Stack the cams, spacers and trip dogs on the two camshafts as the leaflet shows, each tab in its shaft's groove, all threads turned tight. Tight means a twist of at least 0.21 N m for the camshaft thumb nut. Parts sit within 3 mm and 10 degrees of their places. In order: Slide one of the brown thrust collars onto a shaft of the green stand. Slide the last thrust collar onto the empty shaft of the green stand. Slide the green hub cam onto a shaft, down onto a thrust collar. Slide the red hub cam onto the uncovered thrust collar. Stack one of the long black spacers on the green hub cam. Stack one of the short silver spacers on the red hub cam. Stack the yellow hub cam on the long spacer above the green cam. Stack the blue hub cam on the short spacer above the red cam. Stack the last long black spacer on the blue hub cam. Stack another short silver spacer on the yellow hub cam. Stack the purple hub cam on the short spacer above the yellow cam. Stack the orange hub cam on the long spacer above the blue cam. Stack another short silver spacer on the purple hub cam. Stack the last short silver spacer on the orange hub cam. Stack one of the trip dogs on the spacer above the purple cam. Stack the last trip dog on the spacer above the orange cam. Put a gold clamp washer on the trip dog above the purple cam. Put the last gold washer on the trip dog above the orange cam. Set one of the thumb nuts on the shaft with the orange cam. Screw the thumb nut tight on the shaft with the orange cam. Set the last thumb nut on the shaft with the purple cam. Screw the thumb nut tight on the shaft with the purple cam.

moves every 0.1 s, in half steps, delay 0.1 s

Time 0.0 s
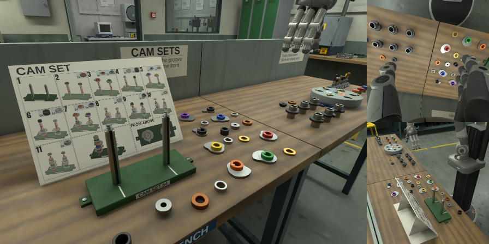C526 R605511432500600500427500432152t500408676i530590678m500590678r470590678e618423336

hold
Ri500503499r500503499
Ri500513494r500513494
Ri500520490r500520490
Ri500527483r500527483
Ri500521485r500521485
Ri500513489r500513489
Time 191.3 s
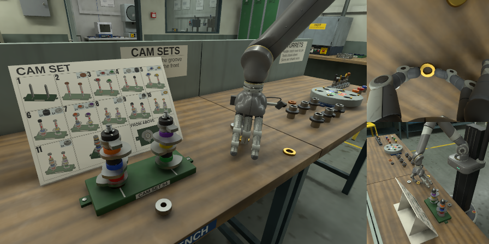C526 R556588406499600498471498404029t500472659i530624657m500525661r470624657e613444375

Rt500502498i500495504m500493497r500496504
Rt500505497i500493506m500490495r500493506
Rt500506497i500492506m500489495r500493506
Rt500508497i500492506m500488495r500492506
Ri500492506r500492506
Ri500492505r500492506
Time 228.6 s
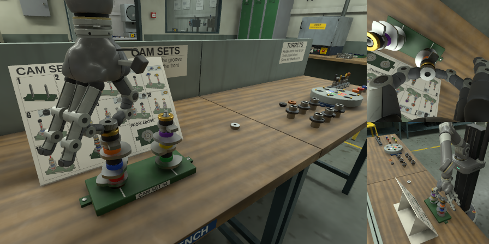C526 R462548343500600500444500417027t500473657i530609669m500524659r470607671e557453351

R500498500500566500500i500492505
R500498500500566500500i500492504
R500498500500566500500i500494503r500497502e500496494
R500498500500566500500i500495502r500495503
R500498500500566500500
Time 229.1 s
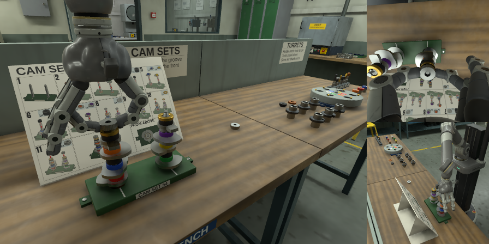C526 R462548343500600500407500464028t500473657i530598675m500524659r470607671e557451348

R500500500500494500500
hold
Ri500499501r500498501
hold
hold
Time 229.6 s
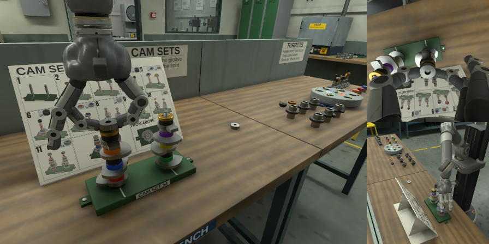C526 R462548344500600500405500468027t500473657i530596676m500524659r470602673e557452348

Rt500511495m500481491
R504502493t500505498m500491497
Rt500499500m500500501r500501500
R504500491t500498500i500501500m500501500
R504498491t500497500m500502500
R503498495t500496500m500503499r500499500
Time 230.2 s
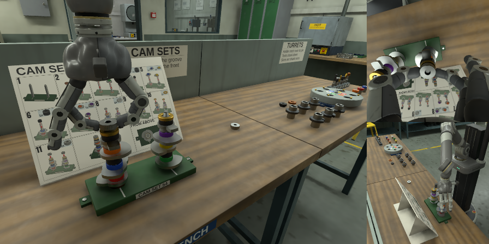C526 R462548344500600500405500468032t500471658i530596676m500526660r470603673e557451348

R501498498t500493501i500511493m500506499r500506496
R500494500t500493501i500515491m500506500r500515489
R501476502500500500500t500497500i500516490r500516489
R506456507i500516489r500514489
R523438521500504500500i500513490r500509493
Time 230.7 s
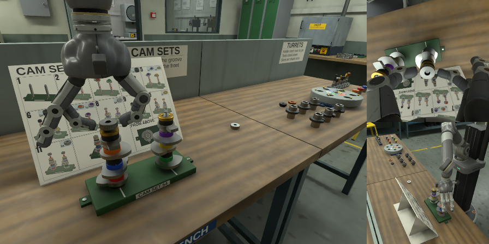C526 R462544343500600500406500467045t500464658i530612667m500533660r470617663e558449347

R543428540500508500500i500510492r500505496
R568440562500512500500
R586464579500514500500r500503497
R594486587499516498500e578462517
R595496589499518498500i500501499
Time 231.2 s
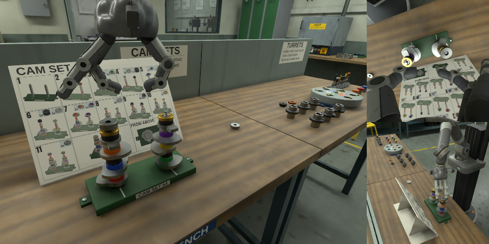C526 R479530359499600500403499476045t500465658i530624658m500533660r470624658e577437349

R595504589499520498500
R594508587500520500500
R594518585500520500500
R591528584499522498500
R586542581499522498500
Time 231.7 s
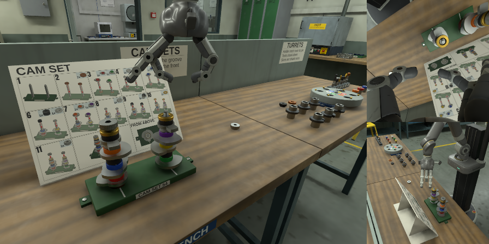C526 R505533383499600500400499495045t500465658i530625657m500533660r470625657e593431349

R584556580500522500500
R582566576500522500500
R579572573502520499500
R574576570502520499500e520518540
R574576570502520499500
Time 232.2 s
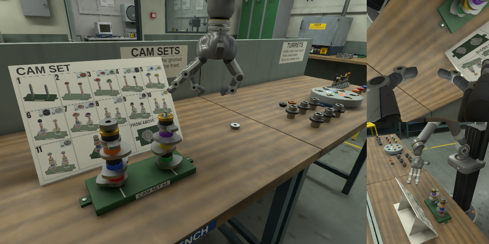C526 R527550405499600500401499516045t500465658i530625657m500533660r470625657e600433357

R577576571500516500500
R576576568500514500500
R571576565502514501500
R565574560502512501500
R546562543502508499500
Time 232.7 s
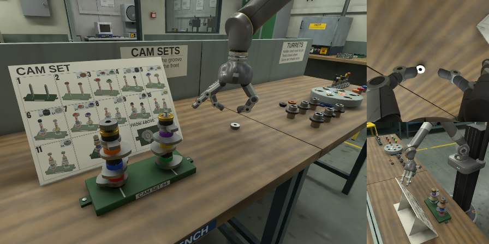C526 R548572424498600500405499531045t500465658i530625657m500533660r470625657e604442371

R526546526
R511524509
hold
R500498500
hold
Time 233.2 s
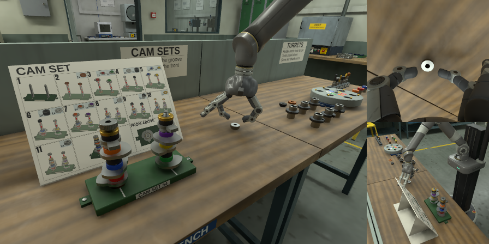C526 R553580429499600500406499534045t500465658i530625657m500533660r470625657e604445375

hold
hold
R500516500
R500530500
R500536500
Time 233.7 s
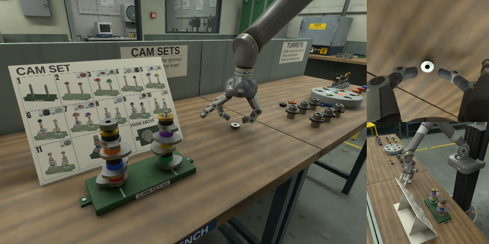C526 R553583429499600500406499533045t500465658i530625657m500533660r470625657e603447376

R500532500
R500522500
R500512500
hold
hold
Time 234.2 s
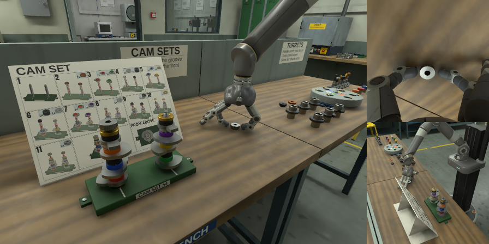C526 R553589429499600501406499533045t500465658i530625657m500533660r470625657e602449379

R500500500
hold
Rt500502500m500496500
Rt500503500m500495500
Rt500507500
Rm500495500
Rm500495500
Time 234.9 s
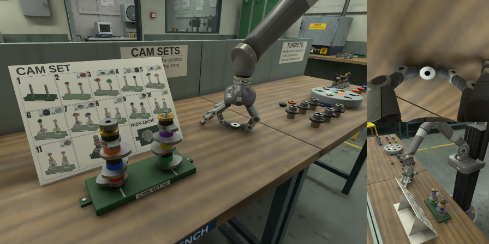C526 R553589429499600501406499533034t500470658i530625657m500528660r470625657e602449379

Rt500498500m500495500
Rt500499499m500499499
Rt500503498i500496504m500495497r500496504
Rt500506497i500493506m500492496r500493506
Rt500507497i500493506m500491496r500493506
Rt500507498i500492506m500490497r500492506
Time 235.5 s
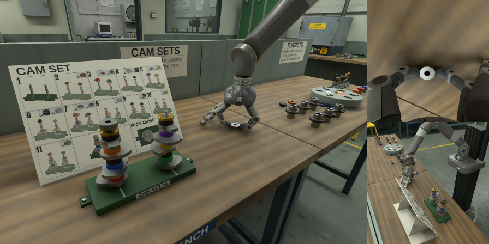C526 R553589429499600501406499533030t500471657i530620661m500524659r470620661e602449379

Rt500507498i500492506r500492506
Ri500492506m500490496r500492506
Rt500507498i500492505m500489496r500492505
Ri500492505r500492505
R501500498i500492505r500492505
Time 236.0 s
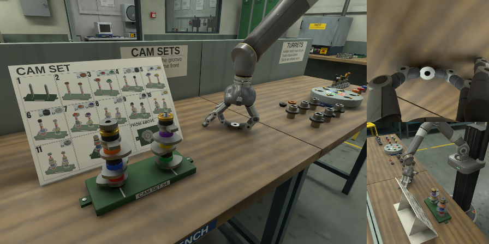C526 R553589429498600501406498533029t500472657i530611667m500524660r470611667e603449378

R498484494i500492505r500492505
R490464486i500492505m500488495r500492505
R468442468i500492504r500493504
R448424449
R435418435i500495502r500496502
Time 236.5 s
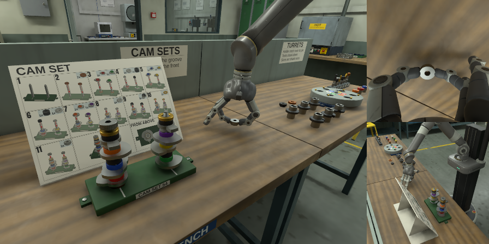C526 R548579424498600501406498533028t500472657i530601674m500524660r470601674e601442370

R431418428i500495502r500497501e488462445
R428420425
R428422423r500497501
R426422424
R426422424
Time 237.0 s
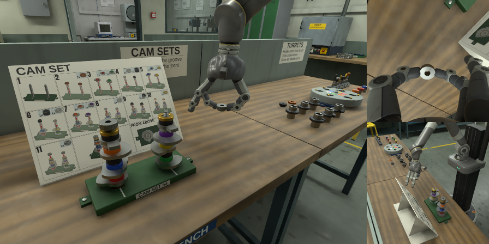C526 R529557403499600501406499533028t500472657i530595676m500524660r470597675e597432354

R424426424
R423432422
R420440419
R422454418
R434472430
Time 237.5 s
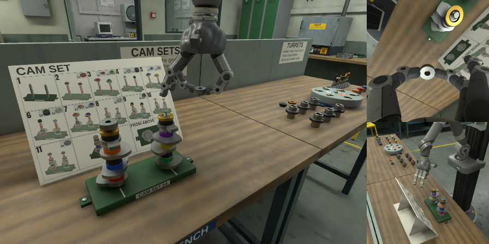C526 R508538381499600501406499533028t500472657i530595676m500524660r470596676e591430345

R446490443
R447504447
R446514445e467516509
R459526458
R477532478
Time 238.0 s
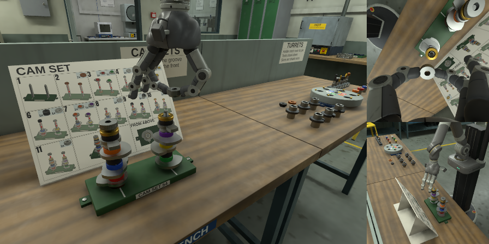C526 R492538364499600501406499533028t500472657i530595676m500524660r470596676e582433345

R491522490
hold
hold
hold
hold
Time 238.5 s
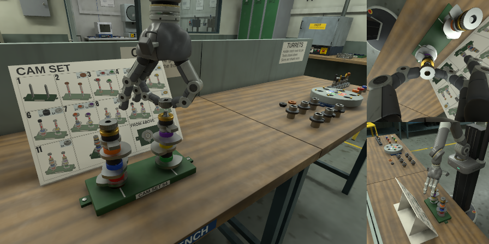C526 R490542363499600501406499533028t500472657i530595676m500524660r470596676e581434346

hold
R502506499502500501500
R502512501
R501512502
R500512500
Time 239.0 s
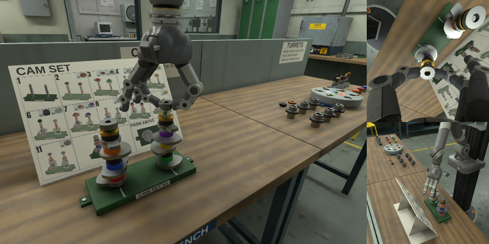C526 R490544363498600502406498533028t500472657i530595676m500524660r470596676e580435346

R500510500
R502508499
R500506500
R500506500500506500500
R502504501500534500500
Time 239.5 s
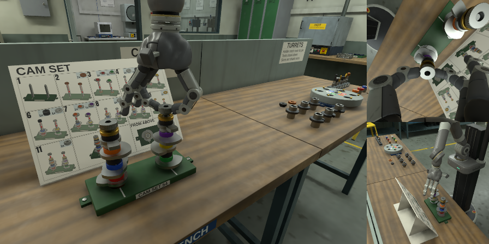C526 R490546363498600502406498535028t500472657i530595676m500524660r470596676e580435347

R502504501500562500500
R502502501500576500500
R502502501500580500500
R502504499500580500500
R502502499500572500500
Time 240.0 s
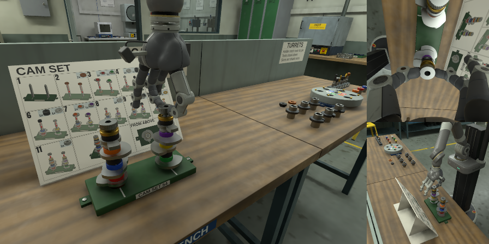C526 R490546363500600503450498586028t500472657i530595676m500524659r470596676e577434342

R502502499500544500500
R502502499500516500500
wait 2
Rt500503499m500494498
Rt500499500m500499500
Rt500498500m500501500
Rt500497500m500502500
Rt500496500m500503500
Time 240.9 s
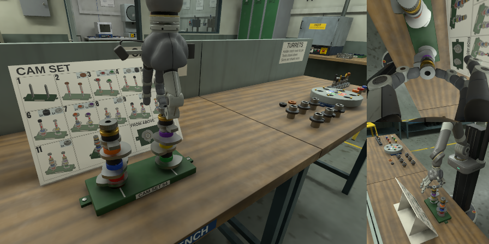C526 R490546363500600503467498595032t500471657i530595676m500525660r470596676e577434341

Rm500503500
Rt500498500m500503500
Ri500511494m500503500r500511494
Ri500517491r500517491
Ri500517490r500516490
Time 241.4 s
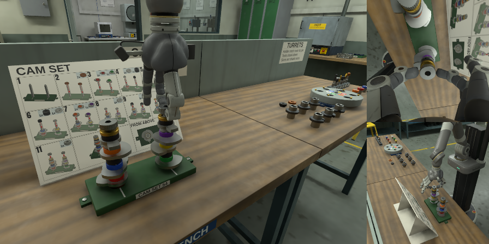C526 R491546363500600502468498595040t500467657i530604671m500530660r470606671e577434341

R504500491t500500501i500515490r500516489
R507500475i500513491r500513490
R526500476i500510493
R555502495498496499500
R540502522498494499500i500502498m500492499r500502498
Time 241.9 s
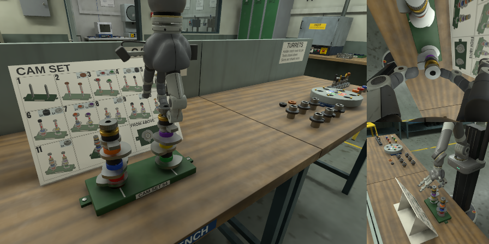C526 R494546360500600503467498594047t500467658i530623658m500537661r470623659e581431338

R483500549498494501500m500493499
R430502545498494501500i500503497m500498500
R407504517498494499500r500503497e436548537
R427498484501494502500i500504496m500501500e454532515
R477504463502494501500t500510497e491502490
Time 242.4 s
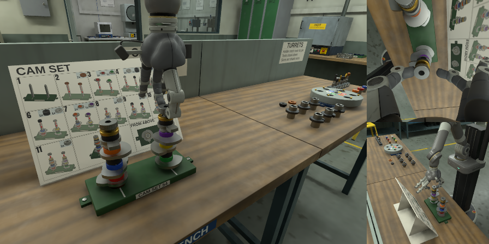C526 R483546364500600500460500592044t500463659i530622660m500530660r470622659e572439345

R540500453500494500500i500504496r500504496
R590494466499494502500t500502499i500503497
R588498502499494502500
R558504535498496499500
R494502545499494498500m500489497
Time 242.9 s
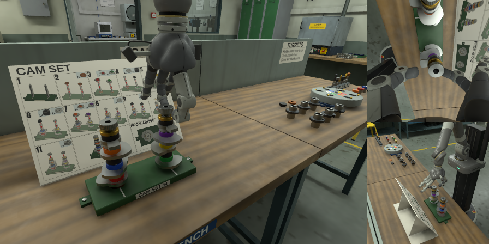C526 R498546361499600500456500590044t500468657i530621660m500535661r470622659e583431340

R431502541499494498500i500503497m500496499
R408504514499494498500m500499500
R419502480500494500500m500501500
R463502467502494501500i500503497
R535504456501494502500t500507499m500501500
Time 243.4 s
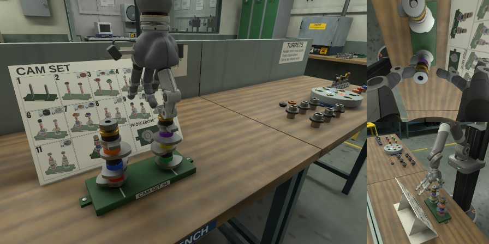C526 R482547363500600499450501587042t500464658i530620661m500530660r470622659e571439344

R585496469501494502500t500502500i500503497
R595496504500494500500i500503497
R562504534499496498500i500503497m500493498
R505502546500496500500i500503497m500488497
R445498539500494500500i500504497
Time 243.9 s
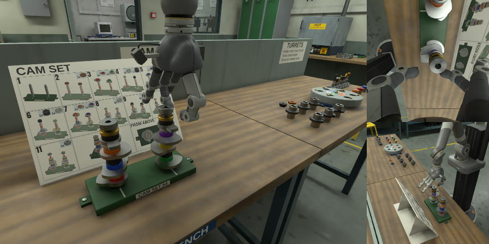C526 R497546365499600501445499583040t500468658i530617664m500531660r470622659e582432342

R406502513499494498500m500499500
R419502478499494498500
R453502460502494501500i500505496e475514499
R518504461500494500500t500509497i500505496
R581498477501494502500t500504499i500504496
